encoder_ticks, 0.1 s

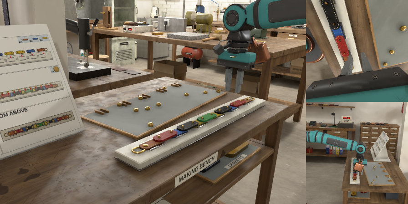R joints 26 7 94 0 80 83, 660 -289 63, 0 0 -100, 95 -32 0, 25. Camera 512 704 333, 38 -87 -32, -91 -41 2
2342,2126,3114,2051,2953,2993,25

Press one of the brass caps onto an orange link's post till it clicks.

2376,2192,3029,2050,2970,2959,25
